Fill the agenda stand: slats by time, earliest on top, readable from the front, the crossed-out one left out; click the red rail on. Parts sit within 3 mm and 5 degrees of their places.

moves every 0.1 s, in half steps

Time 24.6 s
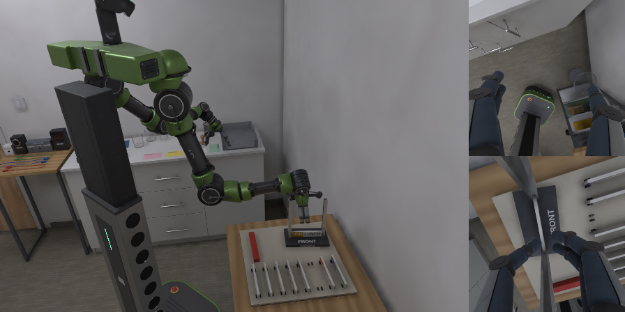C528 R560727533514599492486494401015t500483646i512516646m488516646e463676520 L460720712505600505595497470126t500575645i512426647m488426647e392654643

R434470386518574464500
R417500378520580466500
R405522379519584474500
R398534384518584484500
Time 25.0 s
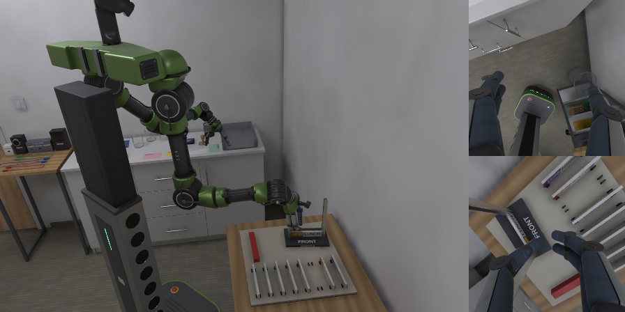C528 R549724515529596494448510415015t500483646i512516646m488516646e439678520 L460720712505600505595497470126t500575645i512426647m488426647e392654643

R396544388515582496500
R396550390513582506500
R397554394512580517500
R399558396511580527500
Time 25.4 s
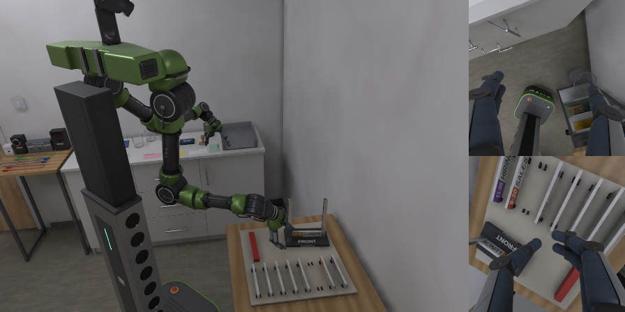C528 R533731498525596490417516447015t500483646i512516646m488516646e425676527 L459720712505600504595497470126t500575645i512426647m488426647e392654644

R408558405508574535500
R419558417504566539500
R437556435502552536500
R453554454501538530500
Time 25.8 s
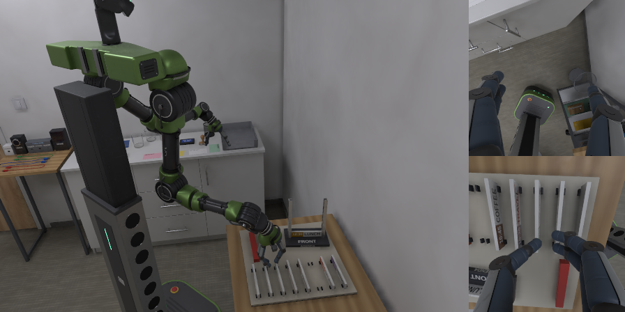C528 R519740485502599489402500481015t500483646i512516646m488516646e425676529 L460720712505600505595497470126t500575645i512426647m488426647e392654644

R471542471500524520500
R484526484
hold
hold
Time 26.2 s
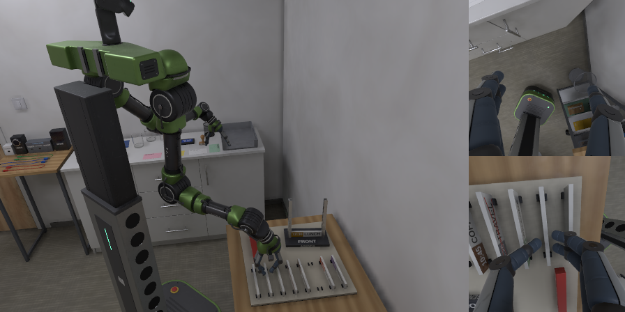C528 R515745481492599489401492491015t500483646i512516646m488516646e428677528 L460720712505600505595497470126t500575645i512426647m488426647e392654644

hold
hold
R500502502
R500508504
R498518504
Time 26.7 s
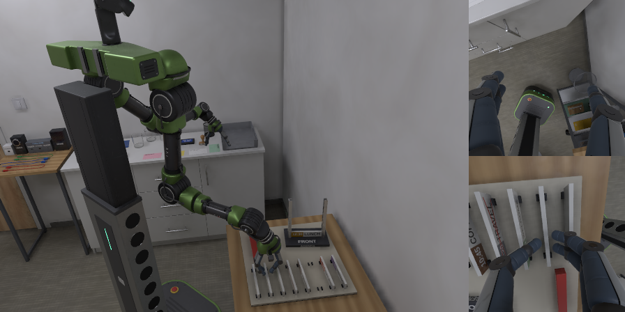C528 R515746481492599489401491491015t500483646i512516646m488516646e428677528 L460720712505600505595497470126t500575645i512426647m488426647e392654644

R498528504
R498532502
R498534500
R498528498
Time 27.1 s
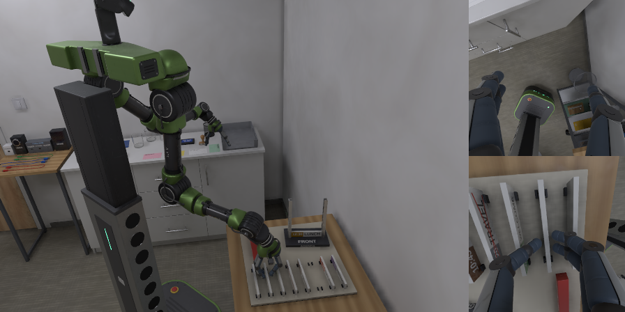C528 R515751482492599489401491491015t500483646i512516646m488516646e428677527 L460720712505600505595497470126t500575645i512426647m488426647e392654644

R498522498
hold
hold
R498502498
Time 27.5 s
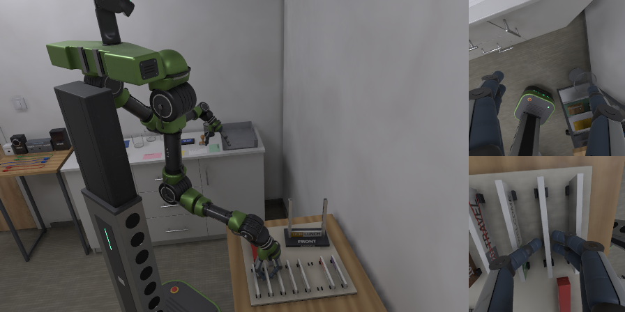C528 R515753482492599489401491491015t500483646i512516646m488516646e429677527 L460720712505600505595497470126t500575645i512426647m488426647e392654644

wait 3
Rt500506500i500495500m500495500
hold
Rt500506500
Rt500506500i500495500m500495500
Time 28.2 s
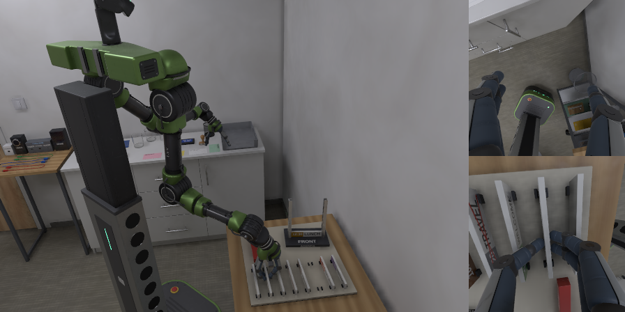C528 R515753482492599489401491491007t500488646i512512647m488512647e429677527 L460720712505600505595497470126t500575645i512426647m488426647e392654644

Rt500501500i500495500m500495500
Rt500504498i500498499m500497499
Rt500510495i500493497m500493497
Rt500516492i500490495m500490495
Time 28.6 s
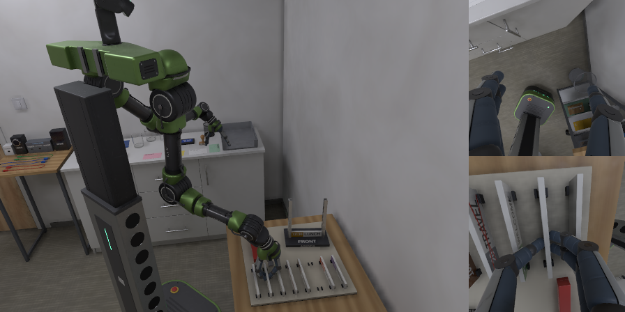C528 R515753482492599489401491491004t500489646i512511647m488510647e429677527 L460720712505600505595497470126t500575645i512426647m488426647e392654644

R500488500t500517492i500488495m500489495
R500468500m500488494
R504440504498496496500i500488495
R513410513499486490500
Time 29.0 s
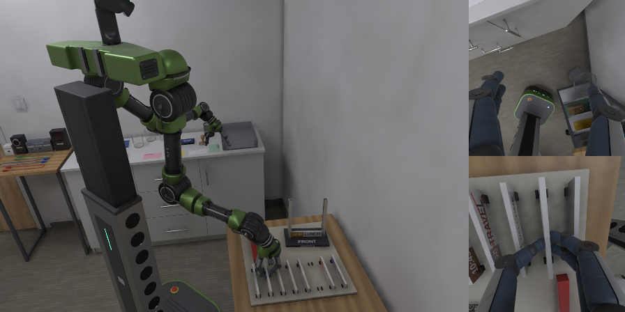C528 R516750482493599489401492491002t500491645i512510647m488510646e428677527 L460720712505600505595497470126t500575645i512426647m488426647e392654644

R527392529498472480500m500488495
R543382547497456470500
R555386564496444463500
R566390574494436463500
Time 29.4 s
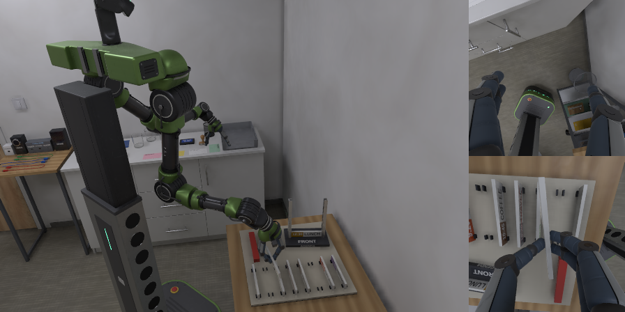C528 R522733488508599487404504472002t500491645i512510647m488510646e423676529 L460720712505600505595497470126t500575645i512426647m488426647e392654644

R572396580491432469500
R577398583491430475500
R581402585488430483500
R583404588487428489500
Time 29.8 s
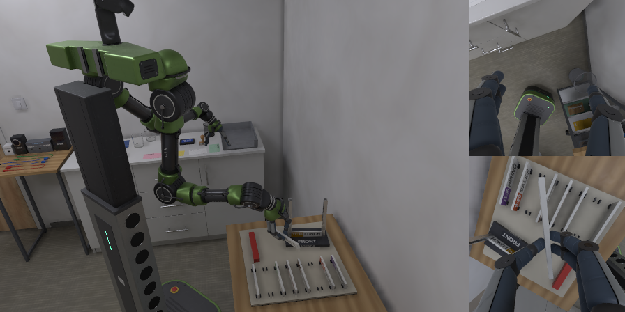C528 R534716501528595489423515439002t500491645i512510647m488510646e425676526 L459720712505600505595497470126t500575645i512426647m488426647e392654644

R584408592484428496500
R586412594483428504500
R584420598482428514500
R581430602482430520500
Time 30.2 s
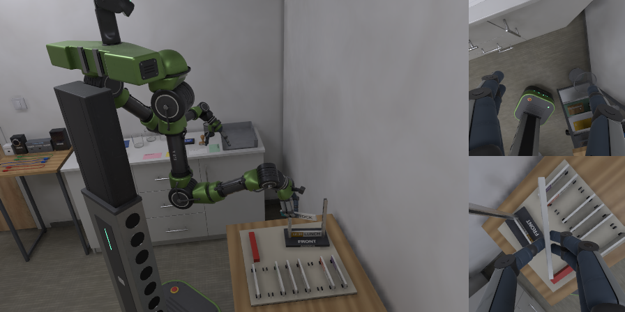C528 R548703516531595491452508413002t500491645i512510647m488510646e441678520 L460720712505600505595497470126t500575645i512426647m488426647e392654644

R573444603483434524500
R559460599485440527500
R545480583487452525500
R529496564490464519500
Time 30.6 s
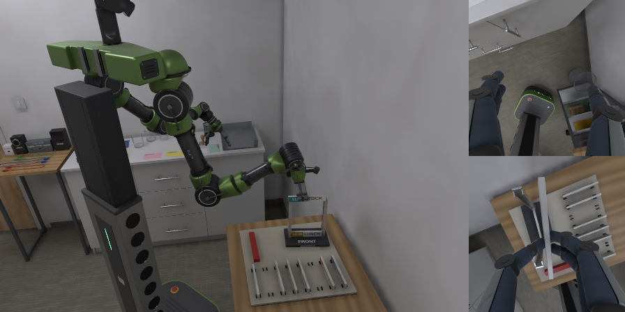C528 R558696532521597491484495401002t500491645i512510647m488510646e464675519 L460720712505600505595497470126t500575645i512426647m488426647e392654643

R515506542494476513500
R507506525t500515493i500487494
R501504512500494504500
hold
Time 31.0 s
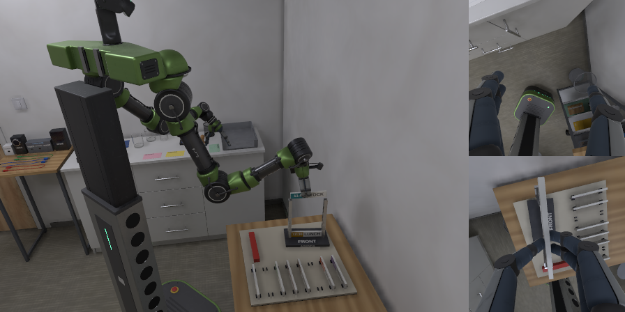C528 R561697537516598491495491401002t500491645i512510646m488510646e471673521 L460720712505600505595497470126t500575645i512426647m488426647e392654643

hold
R498498500
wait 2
R498504498
R498510498
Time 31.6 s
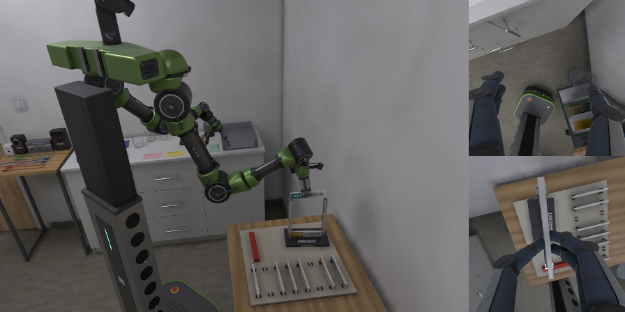C528 R561697537516598491495491401002t500491645i512510646m488510646e471673521 L460720712505600505595497470126t500575645i512426647m488426647e392654643

R496518498
R496522500
R494524499
R492524499
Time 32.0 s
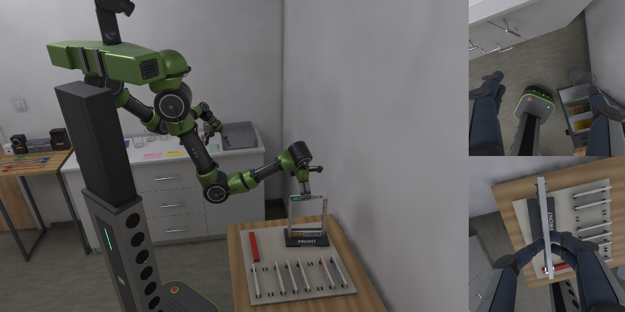C528 R561701537515598491495491401002t500491645i512510646m488510646e470674521 L460720712505600505595497470126t500575645i512426647m488426647e392654643

R494524499500502504500
R498528500501502506500
R502540500501500508500
R502554500501500508500
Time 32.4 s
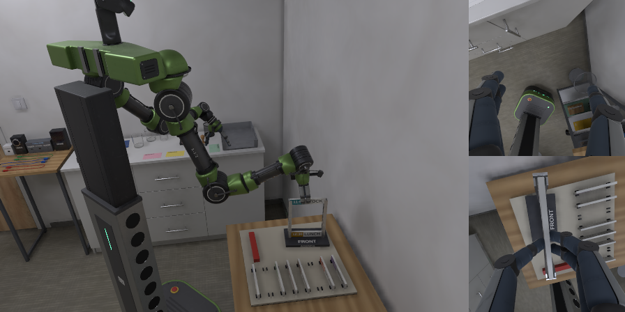C528 R560706537512599491495491401002t500491645i512510646m488510646e470674521 L460720712505600505595497470126t500575645i512426647m488426647e392654643

R500572498
R498588498
R496604498
R498612500
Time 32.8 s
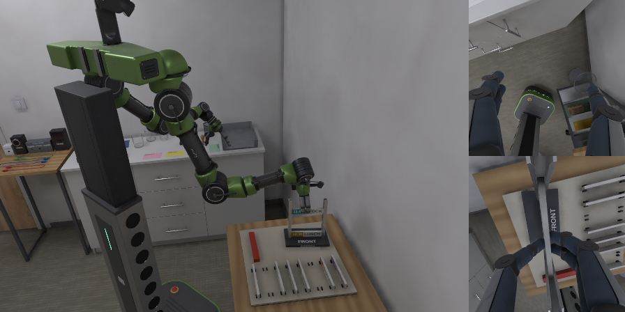C528 R561720537510599491495491401002t500491645i512510646m488510646e469674521 L460720712505600505595497470126t500575645i512426647m488426647e392654643

R496614500
R496608500
R496596500
R496580500
